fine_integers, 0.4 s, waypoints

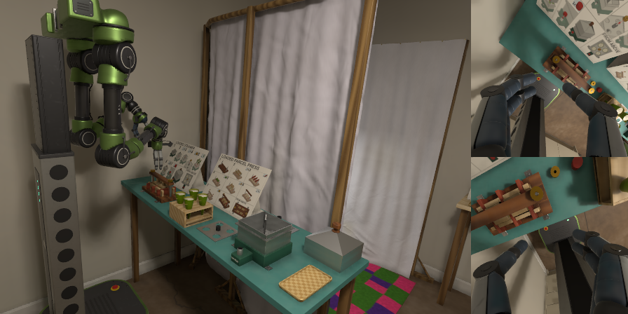R 359 6 1025, 1 0 -100, -28 -96 0, 70, tips 0 -44 146, 12 43 146, -12 43 147. L 389 254 1141, 16 1 -99, 56 -82 8, 41, tips 0 29 145, 12 -29 147, -12 -28 146. Base. Camera -300 -1357 1436, 65 72 -23, 75 -66 6
35914,551,102521,31072,-4503,163,6987,0,-4387,14590,1151,4324,14638,-1152,4295,14692,38911,25401,114129,29553,9205,2438,4077,0,2929,14522,1151,-2879,14650,-1151,-2838,14633,0,0,0

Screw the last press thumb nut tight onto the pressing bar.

35228,628,102922,31146,-4215,42,7014,0,-4345,14579,1152,4273,14636,-1151,4349,14686,39004,25422,114098,29559,9207,2446,4051,0,2941,14517,1151,-2885,14647,-1152,-2826,14639,-2,16,1
